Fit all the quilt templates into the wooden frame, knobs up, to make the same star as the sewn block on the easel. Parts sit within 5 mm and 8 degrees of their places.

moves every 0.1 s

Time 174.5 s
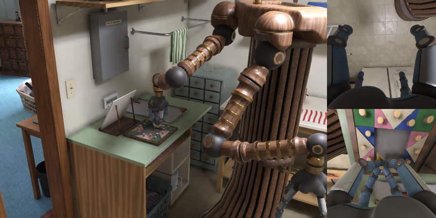C524 R496722718499600501465499594009t500486679i515500679m500514679r486500679e520617623 L637707493500600500477500597195t500610679i610500679m500390679r390500679e558670551

R502504495
R501503500
hold
hold
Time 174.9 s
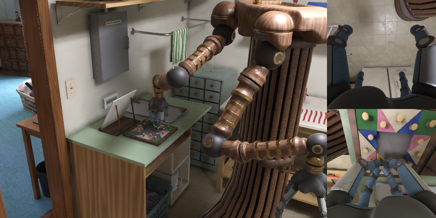C524 R496723716500600500465500594009t500486679i515500679m500514679r486500679e521617622 L637706493500600500477500597195t500610679i610500679m500390679r390500679e558670551

hold
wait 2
R501502502
hold
R501501502
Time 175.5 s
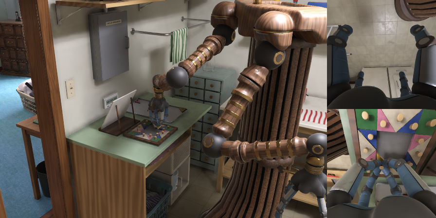C524 R496723717500600500465500594009t500486679i515500679m500514679r486500679e520618622 L637706493500600500477500597195t500610679i610500679m500390679r390500679e558670551

hold
hold
R501506501500502500500
R502511501500503500500
R502513501500502500500
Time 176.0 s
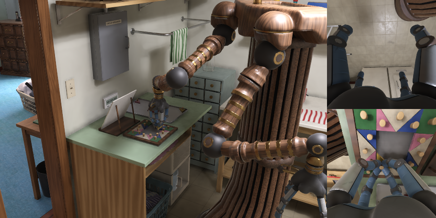C524 R497725717500600500467500594009t500486679i515500679m500514679r486500679e520618623 L637706493500600500477500597195t500610679i610500679m500390679r390500679e558670551

R501512501500501500500
R501510501
R501508501
R502507501
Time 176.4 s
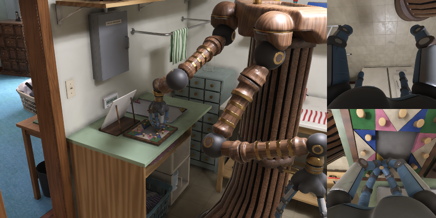C524 R497730717500600500468500595009t500486679i515500679m500514679r486500679e520621624 L637706493500600500477500597195t500610679i610500679m500390679r390500679e558670551

R503506501
R503505501
R503504500
hold
